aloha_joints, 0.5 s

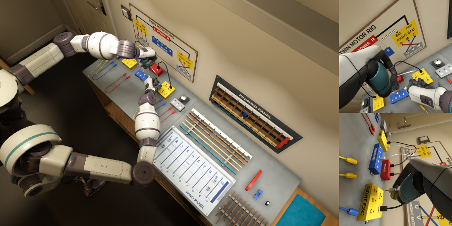R joints 80 52 -71 104 32 -24 -12, 838 -165 92, 75 -8 -66, 29 93 22, 0, tips 21 45 153, 25 73 155, 9 56 78. L joints 105 13 -69 89 45 -96 65, 807 -127 292, 0 1 -100, -100 -1 0, 0, tips 24 -50 134, 28 -65 136, 9 -56 79. Torso joints 468. Base. Camera 286 -821 1421, 30 31 -90, 70 -71 -1
[1.834, 0.219, -1.197, 1.549, 0.778, -1.670, 1.139, 0.00, 0.024, -0.050, 0.134, 0.028, -0.065, 0.136, 0.009, -0.056, 0.079, 1.394, 0.914, -1.233, 1.807, 0.561, -0.426, -0.209, 0.00, 0.021, 0.045, 0.153, 0.025, 0.073, 0.155, 0.009, 0.056, 0.078, 0.468, 0.000, 0.000, 0.000]

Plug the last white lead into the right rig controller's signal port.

[1.768, 0.268, -1.224, 1.503, 0.744, -1.551, 1.099, 0.00, 0.026, -0.064, 0.126, 0.030, -0.053, 0.128, 0.009, -0.055, 0.080, 1.355, 0.785, -1.166, 1.641, 0.449, -0.484, -0.157, 0.00, 0.023, 0.054, 0.150, 0.026, 0.064, 0.152, 0.009, 0.056, 0.078, 0.469, 0.000, 0.000, 0.000]
